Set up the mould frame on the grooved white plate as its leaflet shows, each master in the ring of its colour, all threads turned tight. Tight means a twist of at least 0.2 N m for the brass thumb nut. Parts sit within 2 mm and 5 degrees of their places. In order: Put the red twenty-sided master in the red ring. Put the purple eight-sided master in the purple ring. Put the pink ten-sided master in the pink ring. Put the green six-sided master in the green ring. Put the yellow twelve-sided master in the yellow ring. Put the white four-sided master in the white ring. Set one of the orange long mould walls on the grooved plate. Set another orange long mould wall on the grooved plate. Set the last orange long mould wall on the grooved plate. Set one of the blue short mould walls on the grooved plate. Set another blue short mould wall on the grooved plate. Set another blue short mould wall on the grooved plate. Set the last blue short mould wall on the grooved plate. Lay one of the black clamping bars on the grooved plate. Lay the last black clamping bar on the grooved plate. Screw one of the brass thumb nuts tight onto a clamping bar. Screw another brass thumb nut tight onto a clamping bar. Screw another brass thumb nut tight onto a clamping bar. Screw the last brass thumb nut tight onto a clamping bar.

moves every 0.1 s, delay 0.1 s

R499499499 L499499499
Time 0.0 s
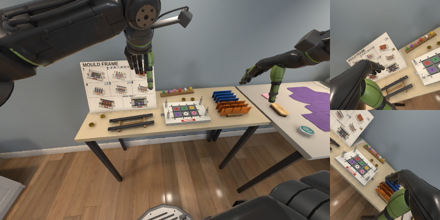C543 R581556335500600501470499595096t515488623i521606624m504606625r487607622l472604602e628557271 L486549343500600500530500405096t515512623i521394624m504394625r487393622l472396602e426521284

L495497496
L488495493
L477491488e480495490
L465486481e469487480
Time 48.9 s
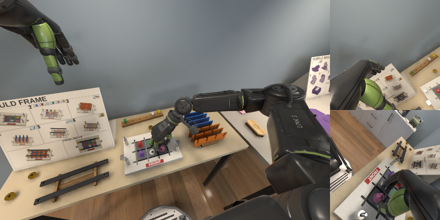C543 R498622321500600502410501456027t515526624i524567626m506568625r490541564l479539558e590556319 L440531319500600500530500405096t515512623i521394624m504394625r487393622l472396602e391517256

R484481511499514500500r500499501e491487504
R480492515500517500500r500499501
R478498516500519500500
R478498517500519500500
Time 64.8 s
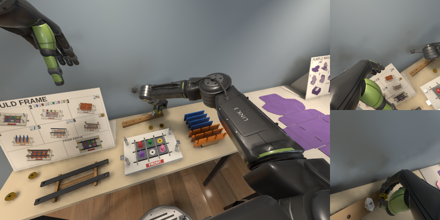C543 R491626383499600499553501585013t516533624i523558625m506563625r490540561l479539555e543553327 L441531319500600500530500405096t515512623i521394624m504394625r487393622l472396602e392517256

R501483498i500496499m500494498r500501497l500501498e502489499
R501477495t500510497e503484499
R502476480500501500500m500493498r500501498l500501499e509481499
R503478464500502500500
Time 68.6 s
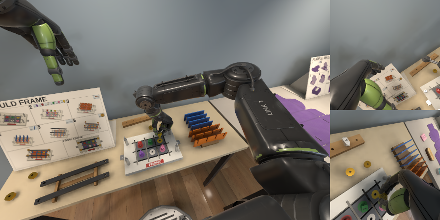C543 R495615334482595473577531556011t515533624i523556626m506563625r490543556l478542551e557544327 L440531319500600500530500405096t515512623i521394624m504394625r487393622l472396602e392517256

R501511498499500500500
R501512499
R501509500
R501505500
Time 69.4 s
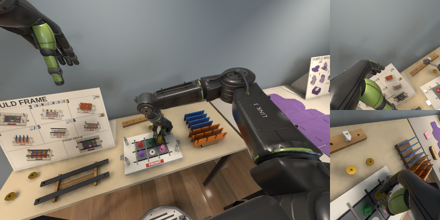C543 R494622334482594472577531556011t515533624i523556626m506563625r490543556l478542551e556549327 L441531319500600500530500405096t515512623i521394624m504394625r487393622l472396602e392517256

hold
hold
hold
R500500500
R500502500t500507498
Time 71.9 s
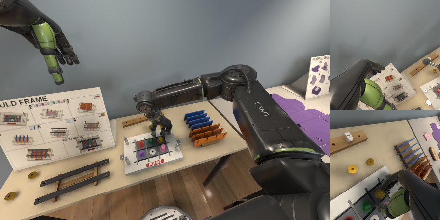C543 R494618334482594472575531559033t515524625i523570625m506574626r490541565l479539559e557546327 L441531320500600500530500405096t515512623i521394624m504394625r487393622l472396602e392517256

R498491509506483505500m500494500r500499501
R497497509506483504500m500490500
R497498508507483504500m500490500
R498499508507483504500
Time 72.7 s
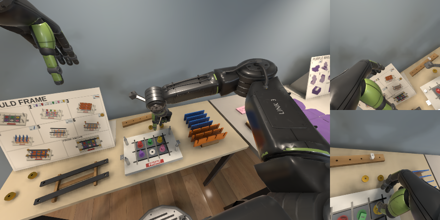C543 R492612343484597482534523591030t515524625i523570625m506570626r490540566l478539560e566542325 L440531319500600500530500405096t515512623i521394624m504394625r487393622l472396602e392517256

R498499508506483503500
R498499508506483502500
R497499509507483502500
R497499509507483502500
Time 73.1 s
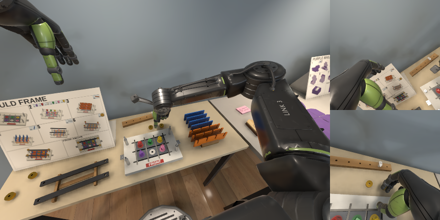C543 R491612347485598487507514599030t515524625i523570625m506570626r490540566l478539560e571543324 L440531319500600500530500405096t515512623i521394624m504394625r487393622l472396602e392517256

R498499508506482502500e512499497
R498499508506482501500e511498497
R498498509506483501500
R498499509506483501500
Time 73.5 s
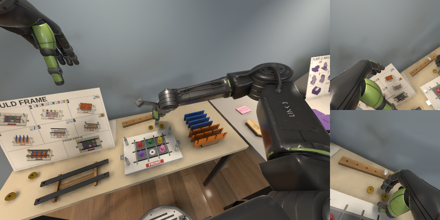C543 R489613351485599493480504598030t515524625i523570625m506570626r490540566l478539560e576544323 L441531319500600500530500405096t515512623i521394624m504394625r487393622l472396602e391517256

R498498509507482501500
R498499508506482500500
R498499509506483500500
R497498509506483500500
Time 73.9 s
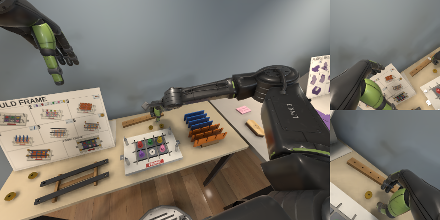C543 R489613356486599498454496589030t515524625i523570625m506570626r490540566l478539560e579545322 L440531319500600500530500405096t515512623i521394624m504394625r487393622l472396602e391517256

R497498508506482500500e502497499
R498498509506482500500e501495499
R498499509506483499500e498496500
R498500508506482499500e497494500
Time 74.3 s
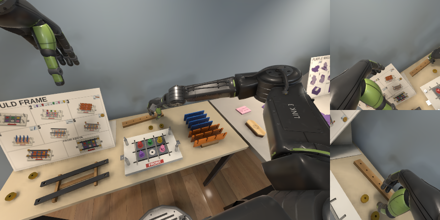C543 R487613360487599503432488572030t515524625i523570625m506570626r490540566l478539560e581544322 L441531319500600500530500405096t515512623i521394624m504394625r487393622l472396602e391517256

R497499508506482499500e494494501
R497498508506482498500e493497502
R497499508506482498500e495502502
R498498509507482498500
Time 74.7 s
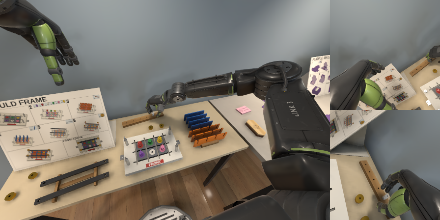C543 R486612365487599509415485550030t515524625i523570625m506570626r490540566l478539560e579542322 L440531319500600500530500405096t515512623i521394624m504394625r487393622l472396602e391517256

R498499508506482497500
R498499508506482497500
R497499508506482497500
R497499508506482497500
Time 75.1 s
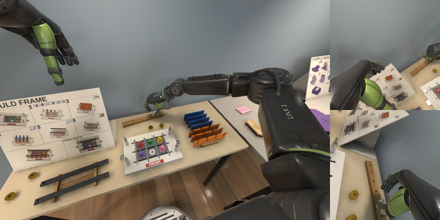C543 R485612369488598514404485524030t515524625i523570625m506570626r490540566l478539560e578548323 L440531319500600500530500405096t515512623i521394624m504394625r487393622l472396602e391517256

R497499508506482497500
R498499508506482496500
R498499509506482496500
R497499509506483496500
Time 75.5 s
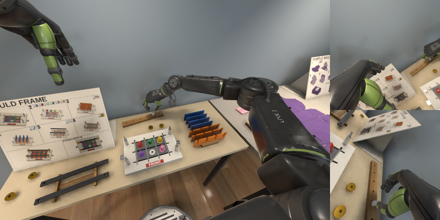C543 R484612373489597520401489496030t515524625i523570625m506570626r490540566l478539560e574556325 L441531319500600500530500405096t515512623i521394624m504394625r487393622l472396602e391517256

R497500508506483496500
R498504508506483495500e479504503
R498511507505485495500e477505503
R498515504503491498500
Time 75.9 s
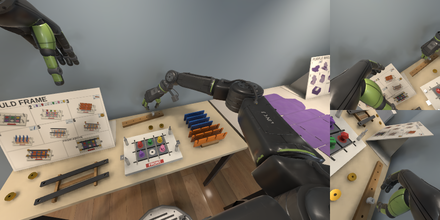C543 R483613378489596525405497470030t515524625i523570625m506570626r490540566l478539560e565559326 L441531319500600500530500405096t515512623i521394624m504394625r487393622l472396602e391517256

R500516501
R501510499
R501502499501500499500
hold
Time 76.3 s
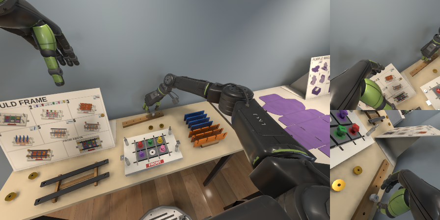C543 R482620379489596527407499462030t515524625i523570625m506570626r490540566l478539560e562563327 L441531319500600500530500405096t515512623i521394624m504394625r487393622l472396602e391517255

R500498499500500500500
hold
hold
R502504499
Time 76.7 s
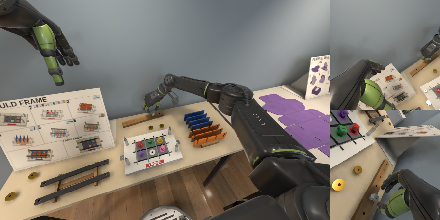C543 R482620379489596527407500462030t515524625i523570625m506570626r490540566l478539560e562563327 L441531319500600500530500405096t515512623i521394624m504394625r487393622l472396602e391517256

R503509499501500500500
R503511500
R501511500
R500509499
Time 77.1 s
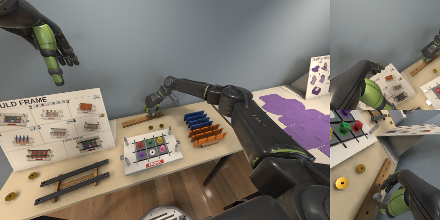C543 R483623379489595528407501462030t515524625i523570625m506570626r490540566l478539560e562565327 L441531319500600500530500405096t515512623i521394624m504394625r487393622l472396602e391517256

R500507498
hold
R501500499
hold
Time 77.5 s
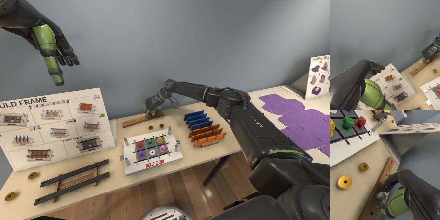C543 R483627379489595528407501462030t515524625i523570625m506570626r490540566l478539560e561567326 L441531319500600500530500405096t515512623i521394624m504394625r487393622l472396602e391517255

hold
Rt500505500i500495500m500494500
R500500499
Rt500505500i500495500m500494500
Rt500505500i500495500m500494500
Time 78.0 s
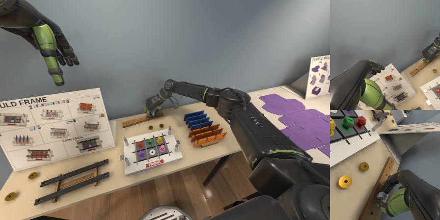C543 R483627379489595528407501462022t515528625i523566625m506564626r490540566l478539560e561567326 L441531319500600500530500405096t515512623i521394624m504394625r487393622l472396602e391517256

Rt500504500i500495500m500494500
Rt500505500i500495500m500494500
Rt500505500i500495500m500494499
Rt499500500m500499499
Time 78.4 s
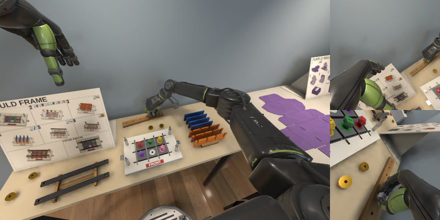C543 R483627379489595528407500462012t515532625i524560626m506558626r490540566l478539560e561567326 L441531319500600500530500405096t515512623i521394624m504394625r487393622l472396602e391517256

Rt500505498i500498499m500497498l501500499
Rt500510496i499497498m500496497r500500498l501500498
Rt501514496i499496498m500494498r500500497l501500497
Rt501512496i499495498r500500497
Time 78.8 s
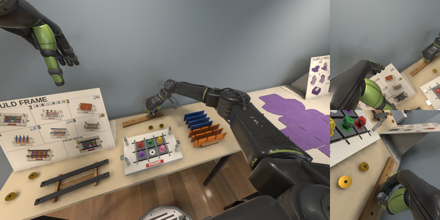C543 R483627379489595528407501462010t515534624i524559625m507558625r490540565l479539558e561567326 L441531319500600500530500405096t515512623i521394624m504394625r487393622l472396602e391517256

Rt501511497m499494498r500500497l501500497
R501498499i499494498m499493497r500500497
R501495499r500500497l500500498
R500490499r500500497l500500498
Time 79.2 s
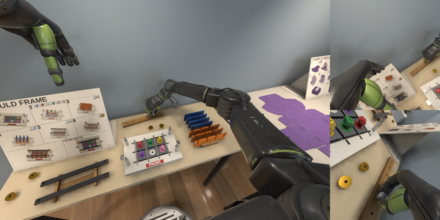C543 R483627379489595528407501462009t516534624i524560625m506557626r490540561l479539555e561567326 L441531319500600500530500405096t515512623i521394624m504394625r487393622l472396602e391517256

R500483498
R501476494500499500500m500494497r500501498l500501498e504486502
R502476479500496500500e516483499
R503480463500493500500e524487497
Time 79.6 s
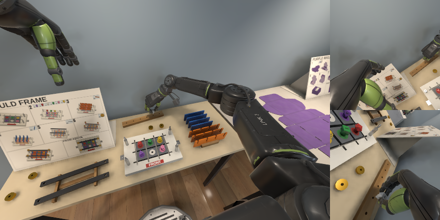C543 R483619377489595528408501461009t516534624i524559625m506557626r490540558l479540553e563563326 L441531319500600500530500405096t515512623i521394624m504394625r487393622l472396602e391517255

R504485454499491500500r500501498l500501499e524490496
R504489451499490500500e524491494
R504493450499490500500e520492495
R503492450499491500500r499502499l500501499
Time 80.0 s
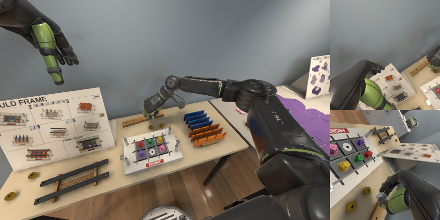C543 R484613357485595526414501449009t516534624i524559625m507557625r490541557l478541552e574557325 L441531319500600500530500405096t515512623i521394624m504394625r487393622l472396602e391517256

R503493449499491500500
R503492449500490500500
R504492450500490500500
R504494450499490500500e509493496
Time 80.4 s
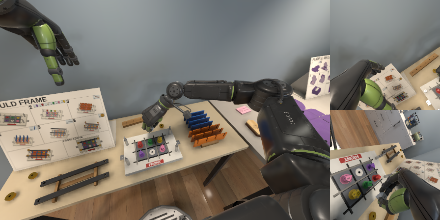C543 R486611335482595524422501437009t516534624i524559625m507557625r490543556l478542551e582555322 L440531319500600500530500405096t515512623i521394624m504394625r487393622l472396602e391517256

R503501454499491500500
R503509462500493500500
R502514478500496500500
R501515492
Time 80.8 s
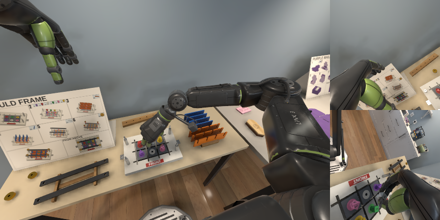C543 R487612317479595522430501428009t516534624i524559625m507557625r490543556l478542551e585553321 L440530320500600500530500405096t515512623i521394624m504394625r487393622l472396602e392517256

R500510498499499500500
hold
hold
hold
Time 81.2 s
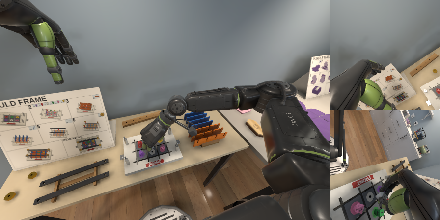C543 R487616316479596521431500427009t516534624i524559625m507557625r490543556l478542551e585555321 L440530320500600500530500405096t515512623i521394624m504394625r487393622l472396602e392517256

hold
R500503498501494499500
R500508498502489498500
R500511499502492498500
R500511499
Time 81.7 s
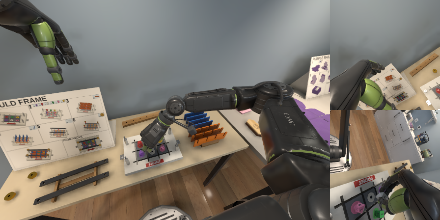C543 R487617316478596520437502422009t516534624i524559625m507557625r490543556l478542551e583557322 L440530320500600500530500405096t515512623i521394624m504394625r487393622l472396602e392517256

R500509499
R500506499
R501504499e500500500
R501503499e500499500
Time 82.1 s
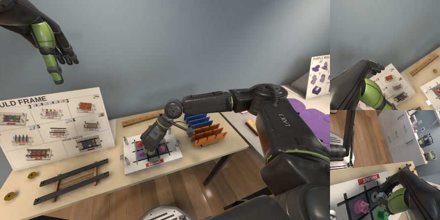C543 R487622316479596520439504421009t516534624i524559625m507557625r490543556l478542551e582559322 L440530319500600500530500405096t515512623i521394624m504394625r487393622l472396602e392517256

R500502499e500501500
R500502499e500502500
Re500500500
R500500499
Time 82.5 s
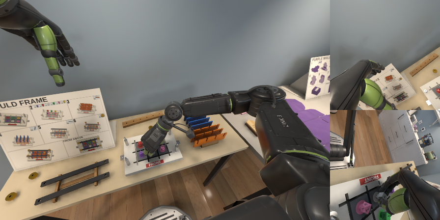C543 R487625316479596520439504421009t516534624i524559625m507557625r490543556l478542551e582560322 L440532319500600500530500405096t515512623i521394624m504394625r487393622l472396602e391517256

hold
hold
R500500499
R500502499
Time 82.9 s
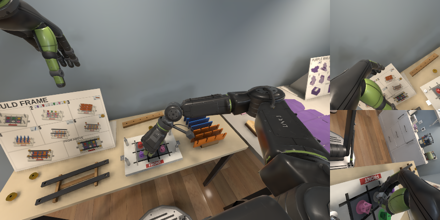C543 R487625316479596520439504421009t516534624i524559625m507557625r490543556l478542551e581561322 L440532320500600500530500405096t515512623i521394624m504394625r487393622l472396602e391518256

R501504500
R501504500
hold
hold
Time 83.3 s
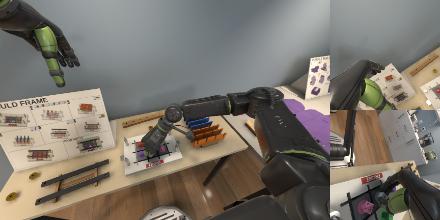C543 R487627316479596520439503421009t516534624i524559625m507557625r490543556l478542551e581562322 L440532320500600500530500405096t515512623i521394624m504394625r487393622l472396602e391518256

hold
Rt500506498i500497499m500497499
Rt500501500i500499500m500499500
Rt500498500i500502500m500502500
Rt500496500i500504500m500504500
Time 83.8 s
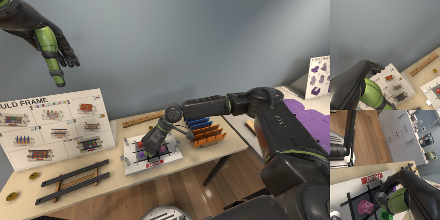C543 R487627316479596520439504421010t516533624i524560625m507558626r490543556l478542551e581562322 L440532320500600500530500405096t515512623i521394624m504394625r487393622l472396602e391518256

Rt500495500i500506500m500508500r500499502l500499501
Ri500504500m500507500r501497503l501497503
Rt500499500m500504500r500498506l500499504
Rr500499504l501499503
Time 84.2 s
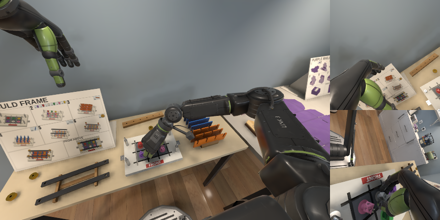C543 R487627316479596520439504421022t515528624i524565625m507565626r490541558l478540552e581562322 L440532320500600500530500405096t515512623i521394624m504394625r487393622l472396602e391518256

R500496499r500500503l500501504
R500491499r500500502l501499504
R500481499499500499500r500500502l501499504
R499470499498500498500r500500502
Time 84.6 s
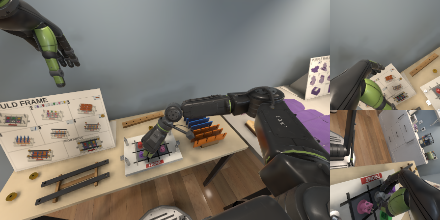C543 R487626316479596520439504421022t516528624i524565625m507566626r490540562l478540557e582561322 L440532319500600500530500405096t515512623i521394624m504394625r487393622l472396602e391518256

R499466500496500495500r500500502l500500501
R498467501492500491500r500500502e485480505
R498470501490500489500
R498472501491500489500
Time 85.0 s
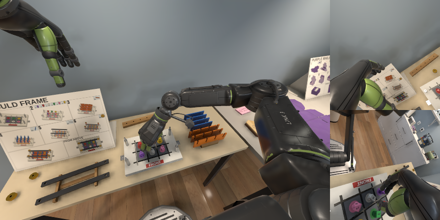C543 R487613316486598513440503420022t516529624i524565625m507566626r490540565l479539559e578554324 L440532319500600500530500405096t515512623i521394624m504394625r487393622l472396602e391518256

R499478500493500492500
R499485500495500495500
R500491500497500497500
hold
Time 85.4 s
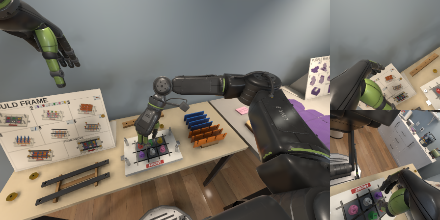C543 R487603316499600502440501420022t516529624i524565625m507566626r490540566l479539560e572550325 L440533319500600500530500405096t515512623i521394624m504394625r487393622l472396602e391518256

hold
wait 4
R500500498
hold
hold
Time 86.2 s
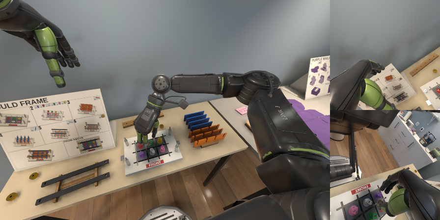C543 R487603316500600501440501420022t516529624i524565625m507566626r490540566l479539560e572550325 L440532319500600500530500405096t515512623i521394624m504394625r487393622l472396602e391518256

hold
B498496500
B494485500
B488471500
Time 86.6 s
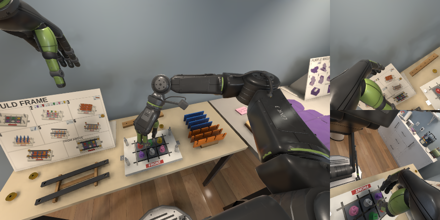C543 R487603316500600501440501420022t515529624i524565625m507566626r490540566l479539560e572550325 L441533319501600500530500405096t515512623i521394624m504394625r487393622l472396602e392518256

B483460500
B480453500
B479452500
B482458500
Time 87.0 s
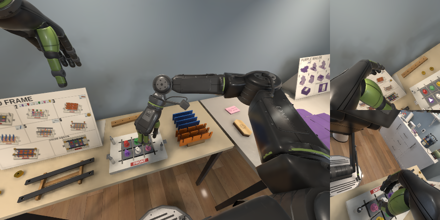C543 R487603316499600501440501420022t516529624i524565625m507566626r490540566l479539560e569550325 L442532319500600500530500404096t515512623i521394624m504394625r487393622l472396602e388517256

R496499500500500499500 B487470500
B493485500
hold
hold
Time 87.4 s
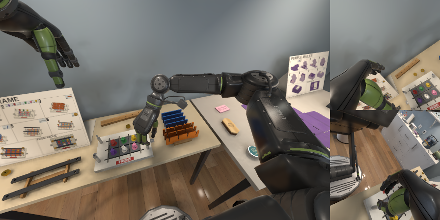C543 R485602316500600501440501420022t516529624i524565625m507566626r490540566l479539560e569550326 L439532320500600500530500405096t515512623i521394624m504394625r487393622l472396602e388518256

hold
hold
hold
hold
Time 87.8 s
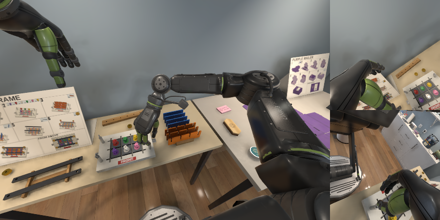C543 R487603316500600501440501420022t516529624i524565625m507566626r490540566l479539560e572550325 L441533319500600500530500405096t515512623i521394624m504394625r487393622l472396602e391518256

hold
hold
R501499501500503500500t499505500i500496500m500494500
R504500502500507500500
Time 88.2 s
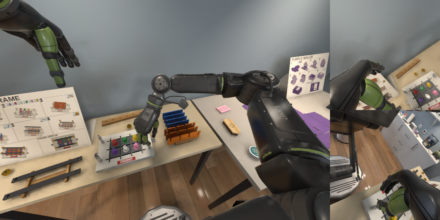C543 R487602316500600501440501420022t515529624i524565625m507566626r490540566l479539560e572550325 L440532319500600500530500405096t515512623i521394624m504394625r487393622l472396602e391518256

R508500505500511500500t500502500i500498500m500498499
R510500508500516500500t501505499i500498500m499497499
R510500509500518500500t500501500m500499500
R511501509500518500500m500499500
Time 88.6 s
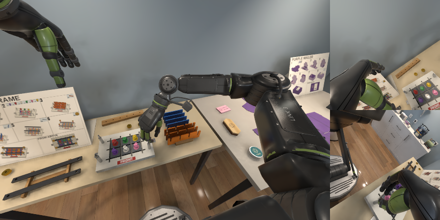C543 R490603319501600501425501434011t515534624i524561625m506560625r490540566l479539560e577549324 L440532319500600500530500405096t515512623i521394624m504394625r487393622l472396602e391518256

R511501509500519500500e519495492
R510500509501519500500e520494491
R510500509501519500500e518495491
R511501509500519500500e517496491
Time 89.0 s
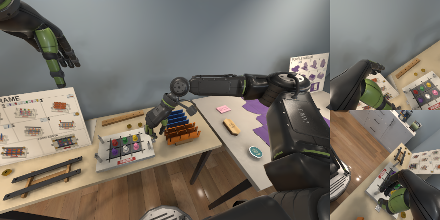C543 R495604324501600501409501458011t515534624i524561625m507560625r490540566l479539560e586548320 L440533319500600500530500405096t515512623i521394624m504394625r487393622l472396602e391518256

R511500509500518500500e516496491
R511500509500518500500e515496491
R510501509500519500500e514495491
R510501509500519500500
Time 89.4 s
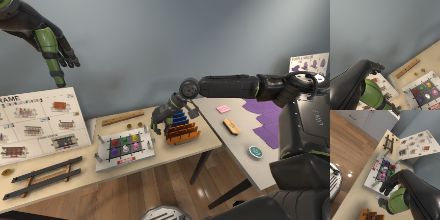C543 R499604328501600500401501486011t515534624i524561625m507560625r490540566l479539560e593546316 L440532320500600500530500405096t515512623i521394624m504394625r487393622l472396602e391518256

R511500509500519500500
R511500509501519500500
R510501509501518500500
R510500509500518500500
